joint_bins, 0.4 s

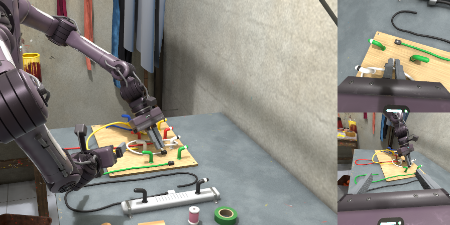R joints 58 76 -126 120 25 23 -155, 330 -107 920, 39 89 -24, 91 -32 28, 110. L joints 53 44 -84 86 -32 -11 -139, 551 99 811, 36 -46 -81, -92 -33 -22, 6. Torso joints 784. Base. Camera 199 -1145 1466, 27 88 -38, 96 -28 3

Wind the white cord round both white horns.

128 128 128 128 128 128 128 255 117 157 113 187 143 99 99 1 128 128 128 128
